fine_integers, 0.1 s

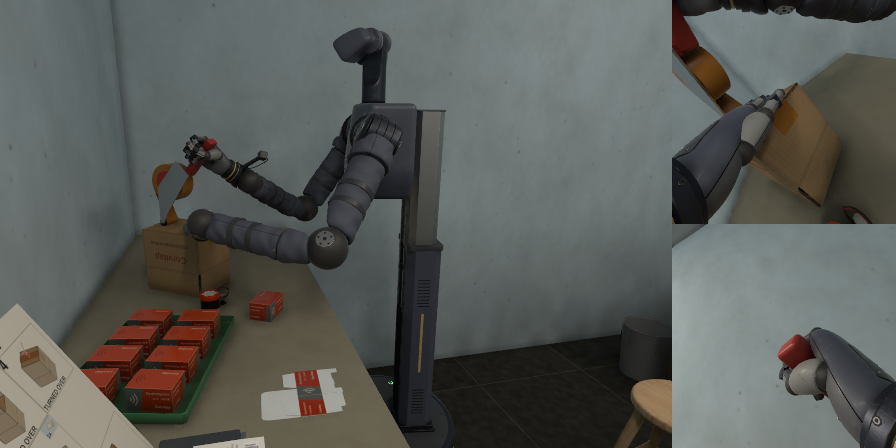R 561 152 1221, 48 87 11, 53 -39 75, 0, tips 19 60 107, 19 40 77, 4 27 75, -9 31 75, -19 26 73. L 533 139 935, 13 -46 -88, -23 85 -47, 25, tips 56 -104 74, 26 -138 102, 5 -150 105, -18 -142 100, -39 -118 91. Base. Camera 254 1364 1320, -7 -97 -25, -100 7 1
56143,15233,122075,-11383,-16413,-22165,0,1864,6042,10721,1948,4012,7700,361,2691,7491,-856,3056,7512,-1923,2618,7344,53289,13922,93490,-3894,29532,-7432,2527,5563,-10394,7440,2594,-13818,10239,495,-15025,10499,-1780,-14225,9967,-3915,-11752,9146,0,0,0

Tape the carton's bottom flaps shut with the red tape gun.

56305,15296,121969,-11468,-16274,-22082,0,1903,7720,9461,1949,3596,7118,403,2601,6757,-847,3089,7113,-1779,2512,6837,54473,17195,94232,-4063,29777,-6620,2665,5525,-10406,7449,2594,-13918,10139,395,-15325,10199,-1783,-14449,9849,-4015,-12252,8546,-3,3,3
